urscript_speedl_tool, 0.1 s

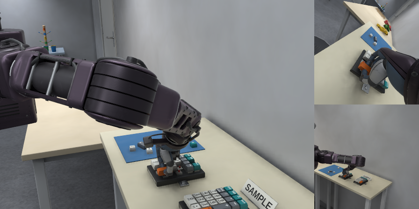R 5 403 742, 0 100 0, -29 0 96, 7, tips 15 25 91, 15 51 92, 6 38 54, -9 36 48, -18 35 43. Base. Camera 428, -1 29 96, 100 4 0

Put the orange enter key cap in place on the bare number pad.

speedl(in_tool([0.005, -0.003, 0.004, 0.00, 0.00, 0.00]), a=5)
rq_move(236)
set_thumb([0.003, -0.015, 0.005])
set_index([0.001, 0.015, 0.006])
set_middle([0.000, 0.000, 0.000])
set_ring([0.000, 0.000, 0.000])
set_little([0.000, 0.000, 0.000])
set_base([0.000, 0.000, 0.00])
